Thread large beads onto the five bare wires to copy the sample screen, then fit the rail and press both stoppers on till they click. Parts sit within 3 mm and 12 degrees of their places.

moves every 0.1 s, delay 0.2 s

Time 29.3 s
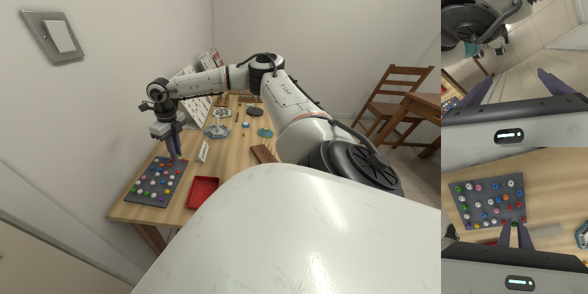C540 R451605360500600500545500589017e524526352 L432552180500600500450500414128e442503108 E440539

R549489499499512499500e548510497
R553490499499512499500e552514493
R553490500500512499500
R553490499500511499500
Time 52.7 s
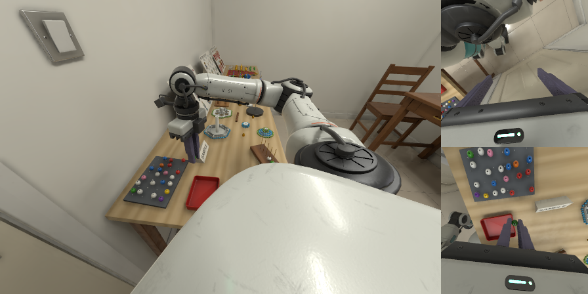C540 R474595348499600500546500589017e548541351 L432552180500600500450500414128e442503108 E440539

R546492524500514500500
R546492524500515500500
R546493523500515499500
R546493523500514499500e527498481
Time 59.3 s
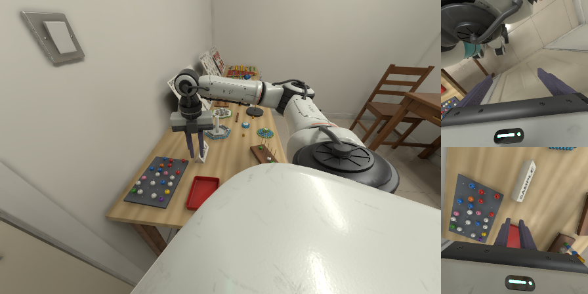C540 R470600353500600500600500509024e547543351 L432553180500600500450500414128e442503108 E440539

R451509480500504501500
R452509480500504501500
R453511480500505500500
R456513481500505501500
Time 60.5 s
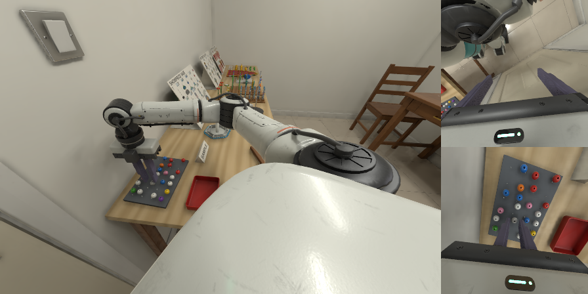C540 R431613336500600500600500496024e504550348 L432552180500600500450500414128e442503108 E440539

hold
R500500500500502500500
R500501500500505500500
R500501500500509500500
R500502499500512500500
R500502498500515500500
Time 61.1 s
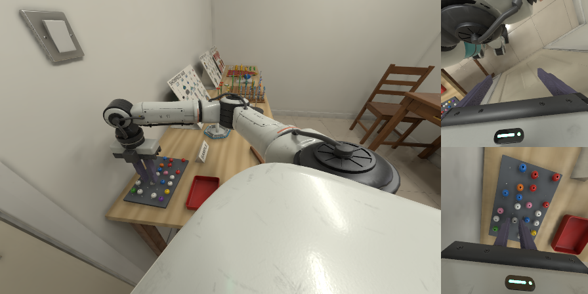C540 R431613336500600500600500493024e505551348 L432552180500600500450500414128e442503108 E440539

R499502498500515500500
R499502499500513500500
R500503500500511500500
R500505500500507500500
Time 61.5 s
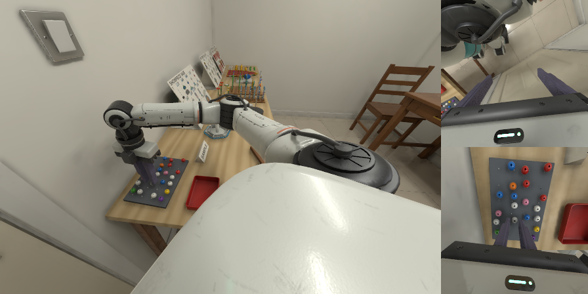C540 R430614335500600500596500472024e504551348 L432552180500600500450500414128e442503108 E440539

R500508500500503500500
R500510500
R500509500
R500505500
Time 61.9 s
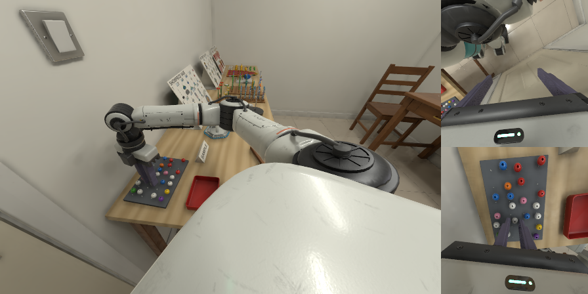C540 R430616335500600500592500461024e505552348 L432552180500600500450500414128e442503108 E440539

hold
hold
R500500500500500500491
hold
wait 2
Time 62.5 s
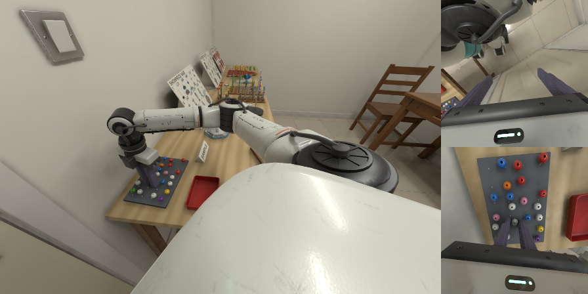C540 R430619335500600500592500461024e505554348 L432552180500600500450500414128e442503108 E440539

R500500500500500500497
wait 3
R500492500
R501483500
R505471501
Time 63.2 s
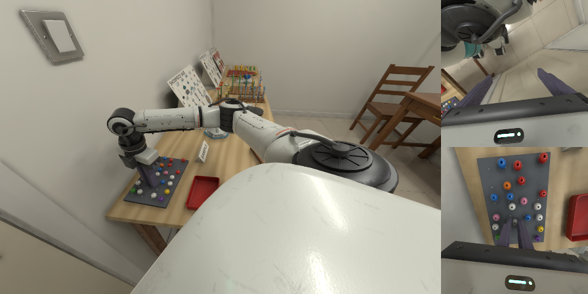C540 R430619335500600500592500461016e505554348 L432552180500600500450500414128e442503108 E440539

R510464503
R518468507500497500500
R527479510500494500500
R538487513500492499500
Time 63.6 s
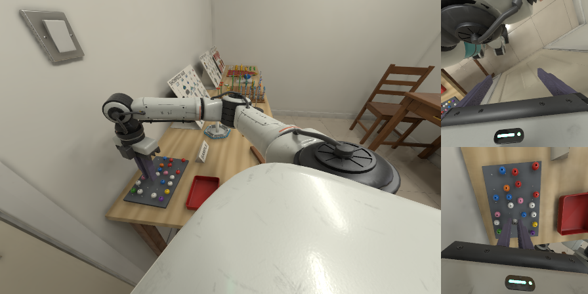C540 R433607336500600500592500461016e506549349 L432552180500600500450500414128e442503108 E440539

R545492516500491499500
R548494517500491500500
R548494517500491500500
R548494517499491499500
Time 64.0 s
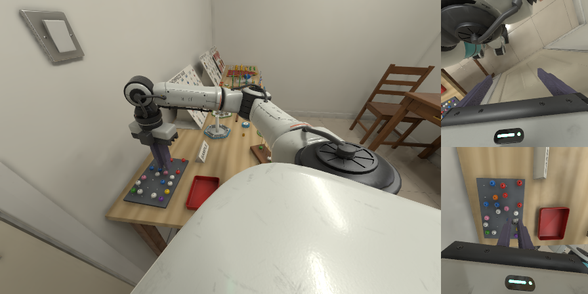C540 R448600342500600501596500472016e522546353 L432552180500600500450500414128e442503108 E440539

R548493517499492499500
R548493517500492499500
R548494516500491499500
R547494517500491499500
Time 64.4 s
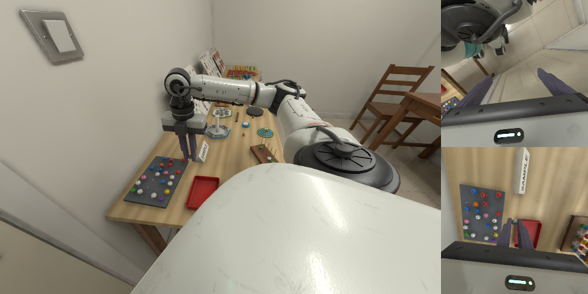C540 R470597350499600500599501485016e545543352 L432552180500600500450500414128e442503108 E440539

R547493517500491500500
R548493517500491500500
R548494517500492499500
R548494517500492499500e533494477
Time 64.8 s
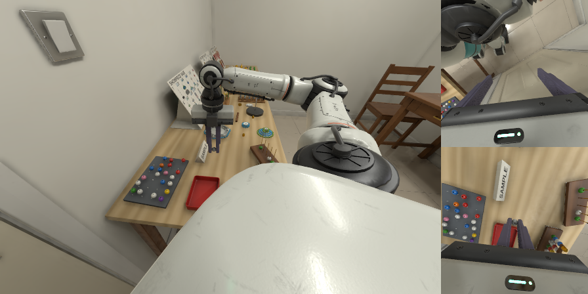C540 R492594357499600500600501499016e565538344 L432552180500600500450500414128e442503108 E440539

R548493517500491499500
R548493517500491500500
R548494517500491500500
R546494517500491499500
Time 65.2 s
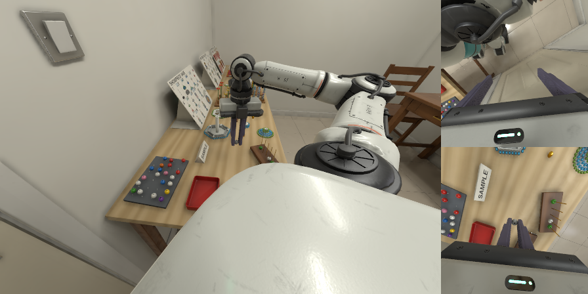C540 R513591365500600500599500512016e581535333 L432552180500600500450500414128e442503108 E440539

R544494516500491499500e515499482
R537497513500492500500e512501485
R529500510500493500500e509499488
R522506508501496499500e505499493
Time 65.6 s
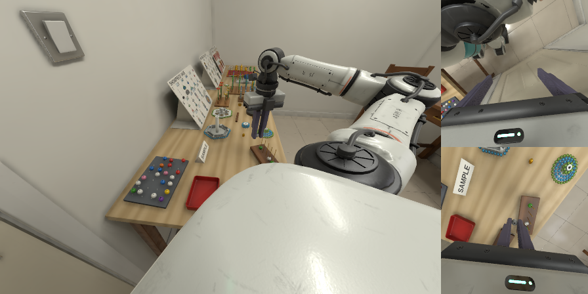C540 R534588372500600500597500526016e590533323 L432552180500600500450500414128e442503108 E440539

R516511506
R509509504
R503506501
hold
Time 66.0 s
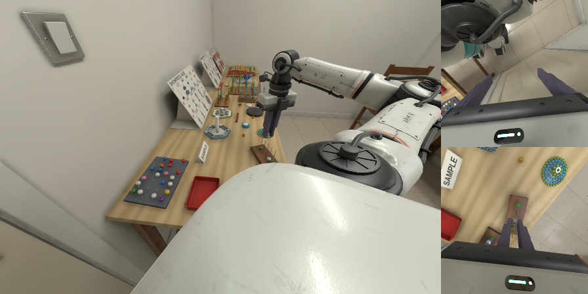C540 R545591376500600500595500532016e594533319 L432553180500600500450500414128e442503108 E440539

hold
hold
hold
R500500500
hold
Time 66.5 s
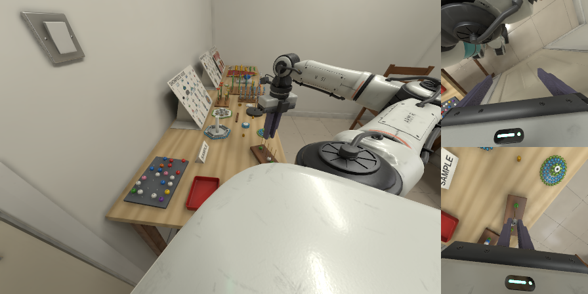C540 R545593376500600501595500532016e594533319 L432553180500600500450500414128e442503108 E440539

hold
R499505503
R498510505
R498511504
R499511501
R500511500
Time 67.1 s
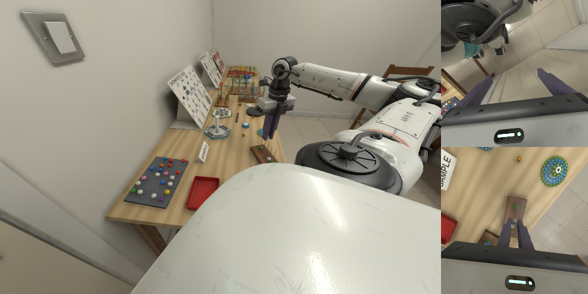C540 R545595377500600500595500532016e593533319 L432553180500600500450500414128e442503108 E440539

R500513500
R500520500
R500527500e500503500
R500529500e498505503
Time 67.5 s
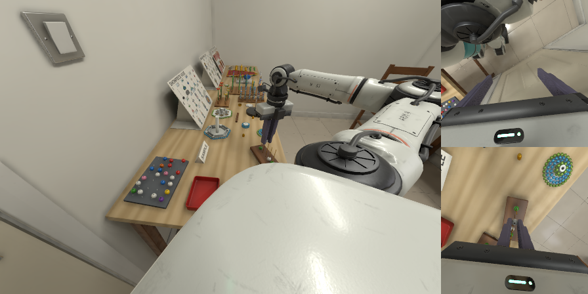C540 R545601377500600500595500532016e593533320 L432553180500600500450500414128e442503108 E440539

R500527500
R500520500
R500513500
hold
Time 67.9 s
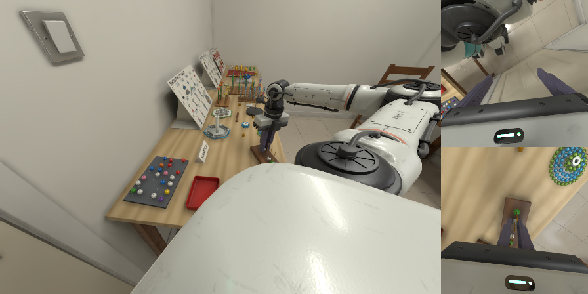C540 R545613377500600500595500532016e593534320 L432552180500600500450500414128e442503108 E440539

R500501500
hold
hold
R501500500500500500507
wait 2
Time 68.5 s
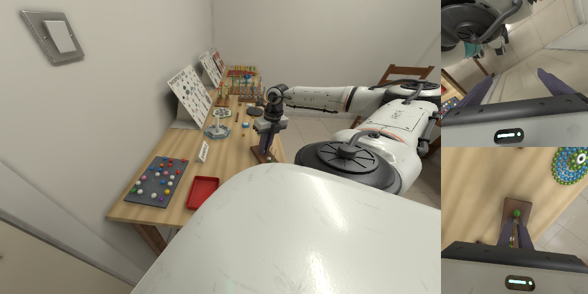C540 R545615377500600501595500532016e592534321 L432552180500600500450500414128e442503108 E440539

hold
hold
hold
hold
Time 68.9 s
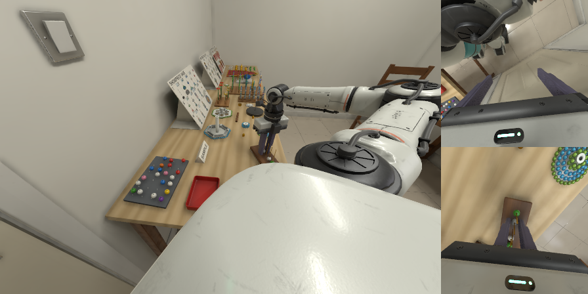C540 R545615377500600501595500532023e593534321 L432552180500600500450500414128e442503108 E440539

hold
R499493500
R499483500
R500469500
R500458500e502500497
R498453499e500501500
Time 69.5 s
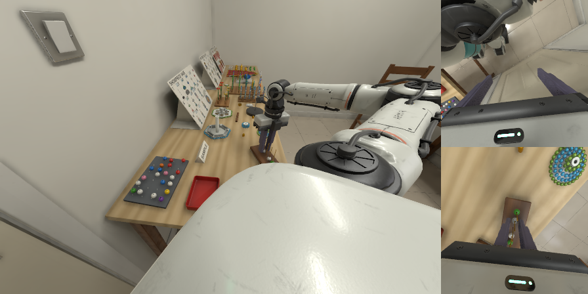C540 R545610377500600501595500532023e593533320 L432552180500600500450500414128e442503108 E440539

R495455498e497499504
R482469493e493500510
R468485488499499500500
R458498485
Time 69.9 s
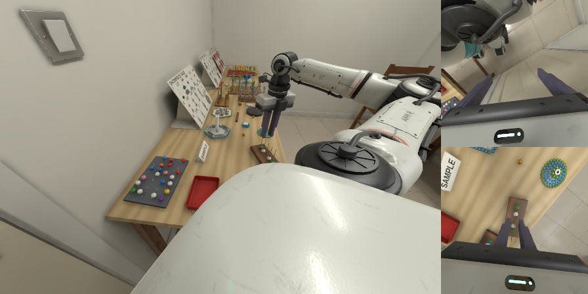C540 R543590377500600501595500532023e593533320 L432552180500600500450500414128e442503108 E440539

R454506483
R453509483
R453510483499499500500
R452509482
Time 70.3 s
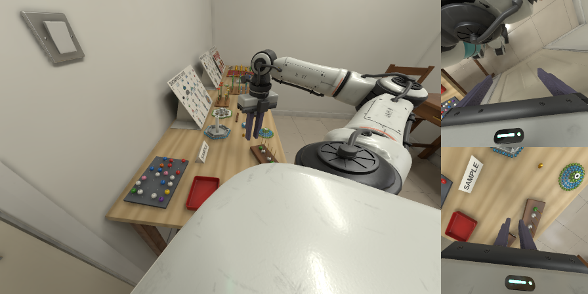C540 R524590370500600501594500533023e587534327 L432553180500600500450500414128e442503108 E440539

R453509482500499500500
R453509482
R453509482
R453509483500499501500
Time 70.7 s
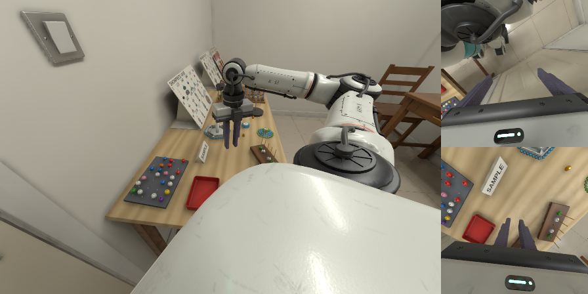C540 R503594362501600500594499534023e575536338 L432553180500600500450500414128e442503108 E440539

R453509483
R453509483
R453509482500499500500
R453509482
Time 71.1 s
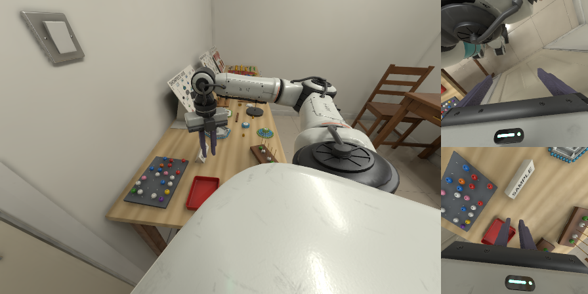C540 R481598354500600500594500535023e558540348 L432553180500600500450500414128e442503108 E440539

R453509482e453507507
R453509483500499501500e455503504
R453509483e453506500
R455511483
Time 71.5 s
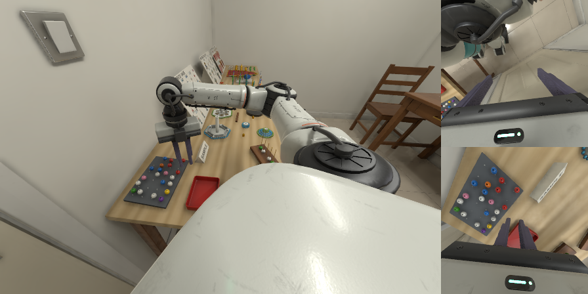C540 R460602346501600500593499536023e536544353 L432552180500600500450500414128e442503108 E440539

R459514485500499501500
R471517490
R484518494
R494513498
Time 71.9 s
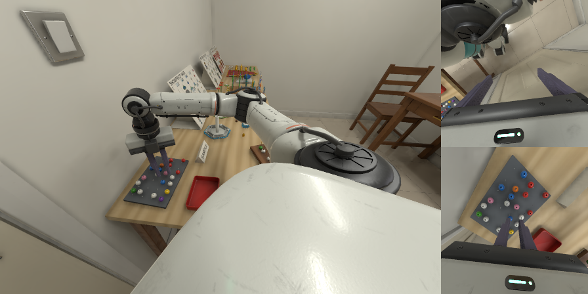C540 R441608339501600500593499537023e516548352 L432552180500600500450500414128e442503108 E440539

R499507500
hold
hold
R500500500
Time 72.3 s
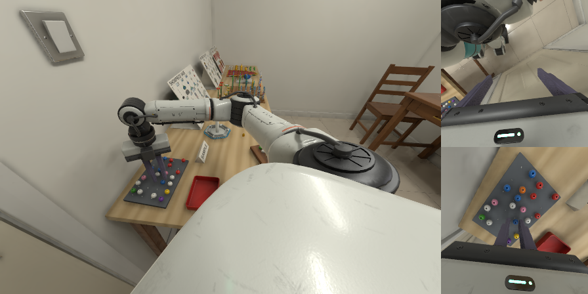C540 R439613338500600500593500537023e512550350 L432552180500600500450500414128e442503108 E440539

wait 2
R500500500500498500500
R501501500500495500500
R501502499500491500500
R501502499500488500500
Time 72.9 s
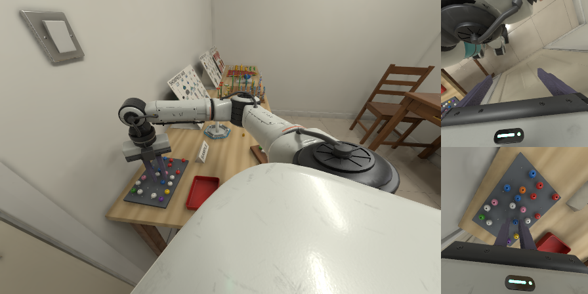C540 R439613338500600500592500539023e513550351 L432552180500600500450500414128e442503108 E440539

R502502499500486500500
R502502499500485500500
R501502499500487500500
R501503499500490500500
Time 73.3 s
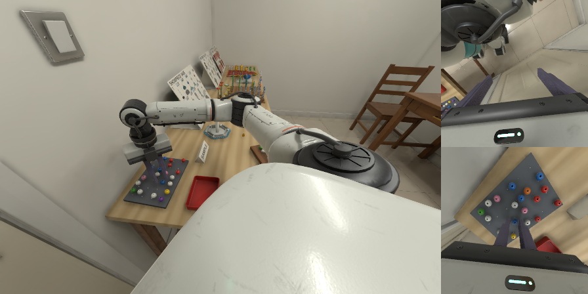C540 R439614338500600500584500554023e513550351 L432552180500600500450500414128e442503108 E440539

R501506500500493500500
R501508500500496500500
R501509500
R500509500
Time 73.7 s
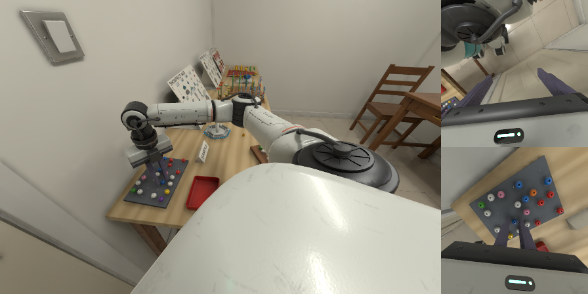C540 R440615337500600500574500567023e514551351 L432552180500600500450500414128e442503108 E440539

hold
hold
R500500500500500500491
hold
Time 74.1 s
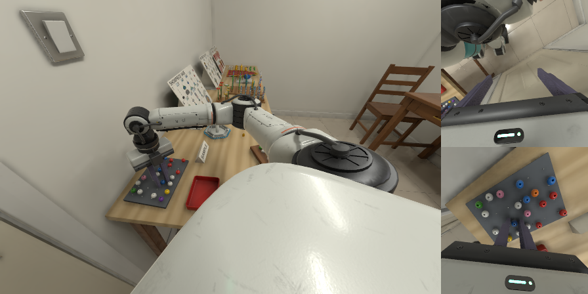C540 R440619337500600500573500568023e514552350 L432552180500600500450500414128e442503108 E440539

hold
hold
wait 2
R500492500
R501482500
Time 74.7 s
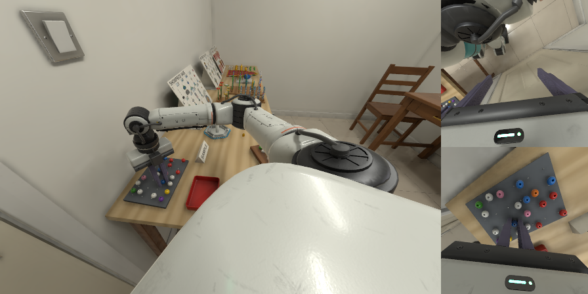C540 R440619338500600500573500568016e514552350 L432552180500600500450500414128e442503108 E440539

R506469501
R515461503
R530466505500503500500
R542477508500506500500
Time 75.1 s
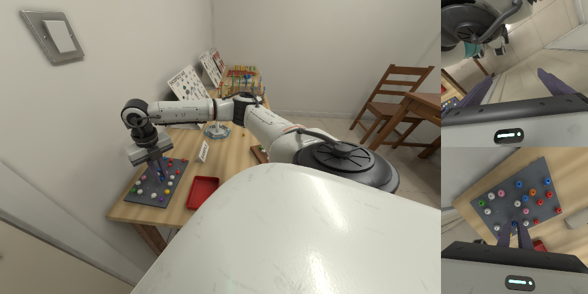C540 R441611338500600500573500568016e515549351 L432552180500600500450500414128e442503108 E440539

R549486510500506499500
R552491510499506499500
R552493509499506499500
R552492509500506499500
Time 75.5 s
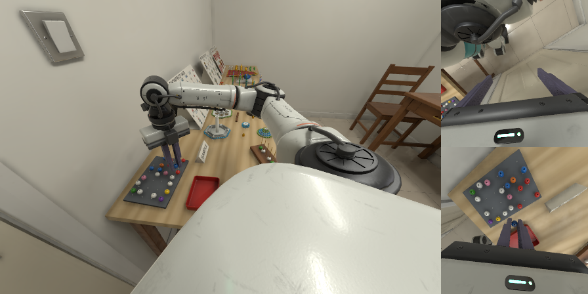C540 R458599341499600501578500563016e531544353 L432552180500600500450500414128e442503108 E440539

R552492510500506499500
R551492510499505500500
R552492510499505499500
R552492510500506499500
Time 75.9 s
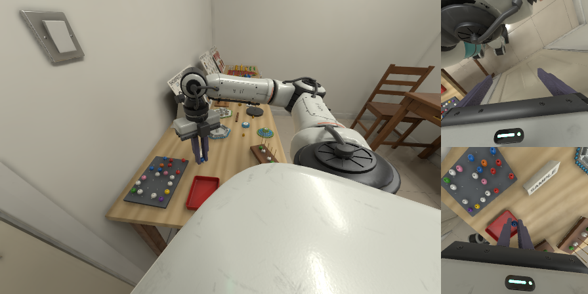C540 R481596345499600501583500555016e556540349 L432552180500600500450500414128e442503108 E440539

R551492509500506499500e545492470
R551492509499505499500e542496467
R551492510499505500500e537498465
R551492510500506499500e533496464
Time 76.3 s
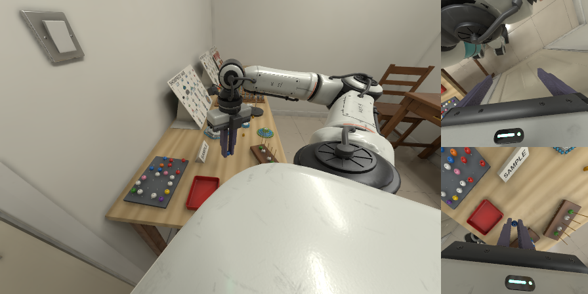C540 R504592349500600501588500548016e578535336 L432552180500600500450500414128e442503108 E440539

R551492510500506499500e528495464
R551492510500506499500
R550493510500506499500e521489464
R547496509500506500500e516488467
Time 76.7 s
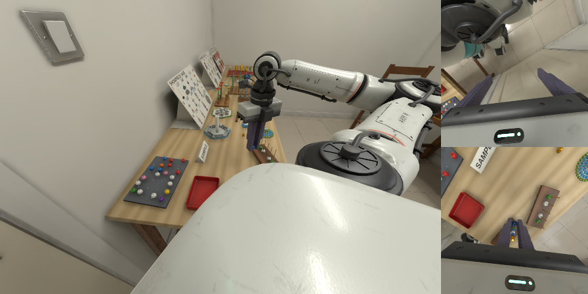C540 R527588354499600500591501540016e593534320 L432552180500600500450500414128e442503108 E440539

R537503507500504499500e511495476
R523510505500502499500
R511509503
R503506501
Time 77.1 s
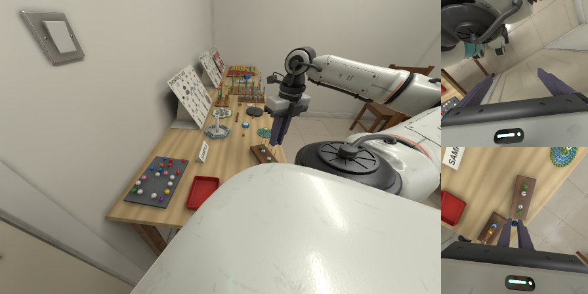C540 R547587358499600500594501533016e601530306 L432552180500600500450500414128e442503108 E440539

hold
hold
hold
hold
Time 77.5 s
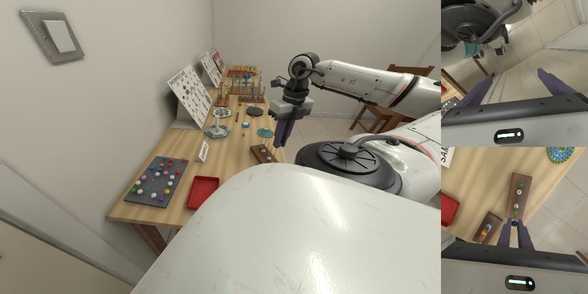C540 R550590358500600500595500532016e601530304 L432552180500600500450500414128e442503108 E440539

hold
R499505502
R499509504
R499511504
R499511502
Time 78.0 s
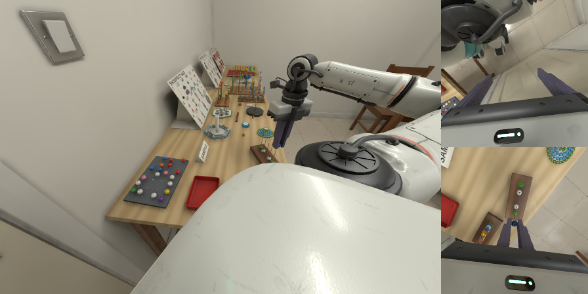C540 R550591359500600500595500532016e601530304 L432552180500600500450500414128e442503108 E440539

R500510500
R500511500501500500500
R500518500
R500524500e500506501
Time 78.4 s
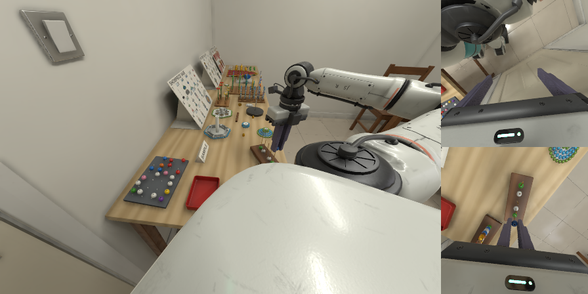C540 R550596360500600500595500532016e601531305 L432552180500600500450500414128e442503108 E440539

R500526500
R500525500
R500519500
R500512500
